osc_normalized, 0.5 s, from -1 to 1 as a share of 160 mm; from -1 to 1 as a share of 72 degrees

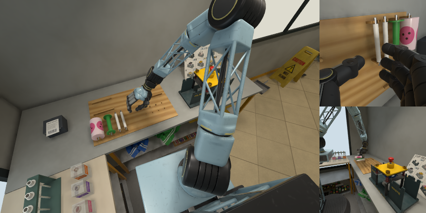R 577 166 156, -4 59 -81, 11 81 58, 30, tips 0 -28 176, 30 25 178, 0 26 178, -30 26 178. Base. Head -19 53. Camera 10 179 888, 57 -20 -80, -33 -94 0

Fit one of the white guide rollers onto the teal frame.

[-0.057, 0.481, -0.187, 0.066, -0.063, 0.092, 0.60, 0.000, 0.000, 0.000, 0.000, 0.000, 0.000, 0.000, 0.000, 0.000, 0.000, 0.000, 0.000, 0.000, 0.000, 0.000, 0.000, 0.000]
